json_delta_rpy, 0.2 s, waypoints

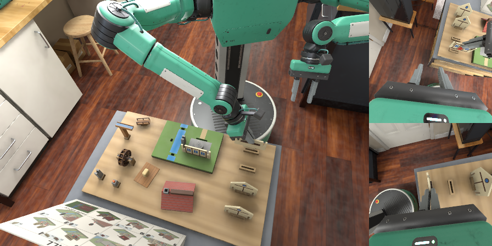R 574 -104 101, 22 45 -87, 90 -43 0, 4. L 494 78 186, 50 -19 -85, -34 -94 1, 40. Camera 987 -314 848, -57 -1 -82, 11 99 -9

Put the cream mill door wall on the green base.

{"right": {"position": {"x": -14.4, "y": -33.0, "z": 13.6}, "rotation": {"roll": 0.1, "pitch": 0.1, "yaw": 0.0}, "grip": 0.00}, "left": {"position": {"x": -0.2, "y": -0.2, "z": 0.1}}}
